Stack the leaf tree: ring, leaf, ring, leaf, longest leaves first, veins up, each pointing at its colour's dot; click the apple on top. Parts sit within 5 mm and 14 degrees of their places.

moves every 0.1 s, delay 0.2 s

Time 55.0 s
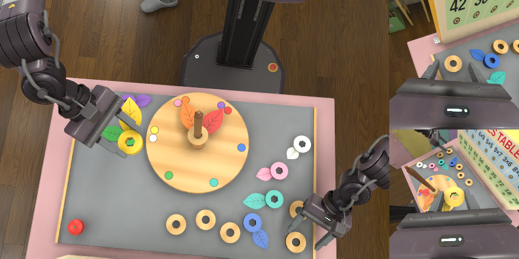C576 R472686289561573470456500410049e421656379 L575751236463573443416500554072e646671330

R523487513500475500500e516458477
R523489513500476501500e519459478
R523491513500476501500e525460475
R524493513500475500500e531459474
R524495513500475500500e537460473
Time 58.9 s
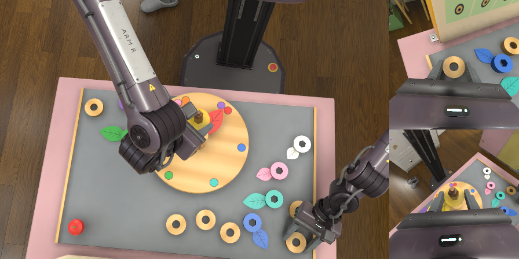C576 R506704306548574548571500429049e456623348 L572761232463574443416500554054e638676327

R500548502
R500541502
R500532502
R500524502
R500516502
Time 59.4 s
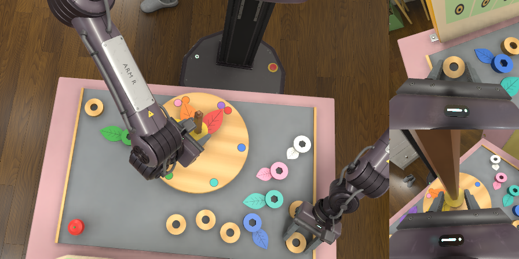C576 R506728306548573548571500429049e455638343 L572761232463574443416500554054e638676327

R500510502500500500518
R500505502
R500502501
hold
hold
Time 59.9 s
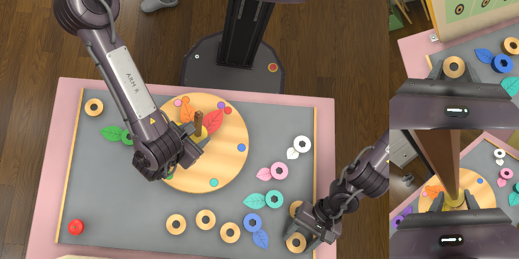C576 R506734306548574548571500429059e455641341 L572761232463574443416500554054e638676327

hold
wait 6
R497497499 L500494502
R491494495500502500500 L499487503
R479489488500508500500 L496471505499502500500
R468485484500514500500 L492457509499504500500e509479499
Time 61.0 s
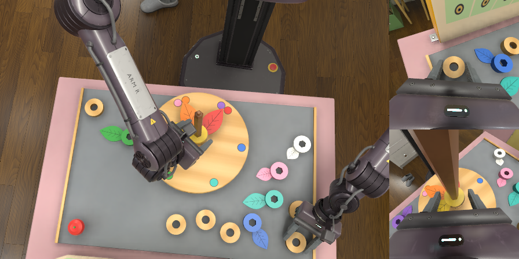C576 R505733305548573548571500429067e456640341 L572760232463574443416500554054e639675328

R463484490499519500500 L486448515500506500500
R463486499499523500500 L480444520501508500500
R466489506500525499500 L477444524500509500500
R470492510500525499500 L475446527500510499500
R473494512500525500500 L473448528501510500500e499479497
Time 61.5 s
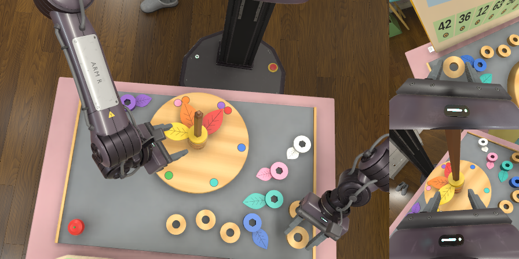C576 R488726300561574529543500410067e437641356 L565735239457573447422500562054e647664330

R473495512500525500500 L472450529501510500500
R473498513500525500500 L472452530500511500500
R473501513500525500500 L471453531500511500500
R474504513500525500500 L469454533500510500500
R475508512500525500500 L468456535500510500500e489482493
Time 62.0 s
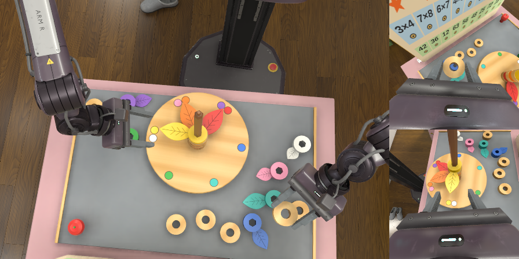C576 R472724306568573498497500400067e419650385 L550707255448573456435500576054e647654329

R477513511500525500500 L466460537500511500500e486481492
R479517509500525500500 L464464538500511500500e483481491
R482521508500525500500 L462470540501510500500
R485523506500525500500 L461475542501510500500
R488525504500524500500 L460480543500511501500
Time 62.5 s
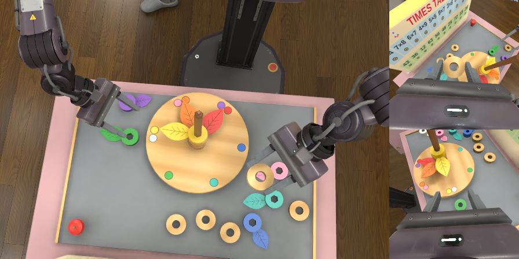C576 R459731311559573466450500413067e415656410 L531685275441574467451501587054e639644325

R491526502500524500500 L460486543500510501500
R495525500500522500500 L464492540500509500500
R497522499500519501500 L469496535500508500500e475493492
R499516498499514501500 L477499527500506501500e481494495
R501511498499510500500 L484500519500504501500
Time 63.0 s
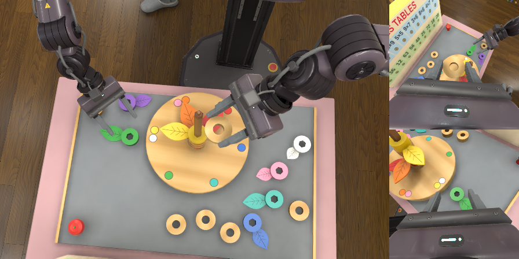C576 R453745312539574445418501443067e416657417 L509678297436574478468500595054e625639320

R503506499500505500500 L492500511
R502502500500502500500 L498500506500501500500
R501500501
L501499501
R501499501
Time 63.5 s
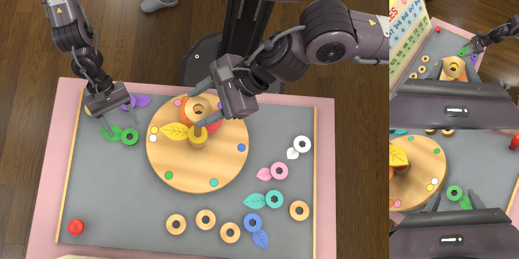C576 R453750311531573440411500454067e416657415 L503678304435574482473500596054e621638319

hold
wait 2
R502499501 L502500501
R503499500 L503500501
hold
hold
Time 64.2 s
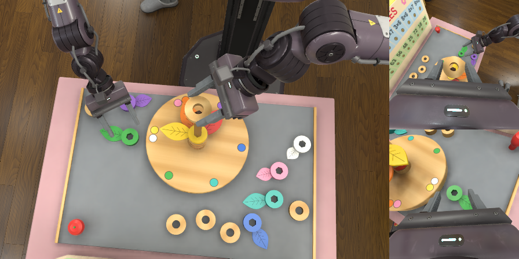C576 R453750311532573440411500454067e416657415 L503678304435574482473500596054e622638319

hold
R502504499 L502501502
R503510496 L502503501
R505515493500500501500 L502506500
R506518491 L502509500
R505516493 L502511501
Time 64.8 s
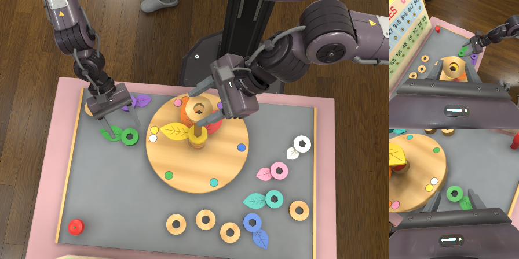C576 R454753310531573440411500454067e416658410 L503679304435574482473500596054e622639319

R503511497500500500460 L502512501
R502506499500500500460 L501514502
R502502501500500500460 L501516502
R501500501 L501521501
R501500501500500500460 L502527501
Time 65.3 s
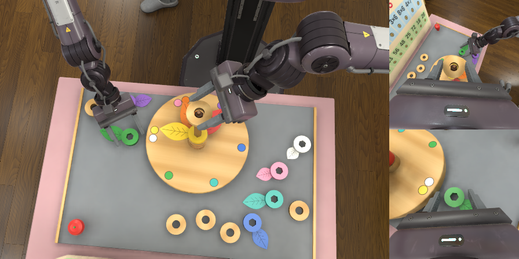C576 R456760306531574440411500454059e416659403 L503686304435574482473500596054e622643318

R501499500500500500490 L502535501e503516499
R501499501500500500490 L501541501
R501499501500500500490 L501545501
L501546501
L502544501
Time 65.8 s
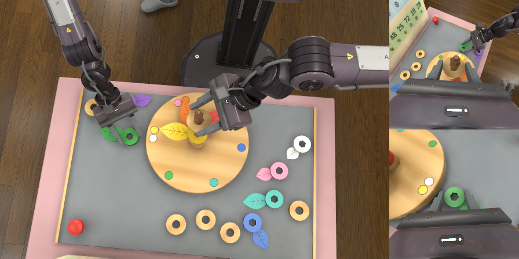C576 R456760307531574440411500454049e416659403 L503705304435574482473500596054e623654317

L502538501e498519501
L502529501e497513501
L501521501e497511501
L501514501e498506500
L501510501500500500519e497506500
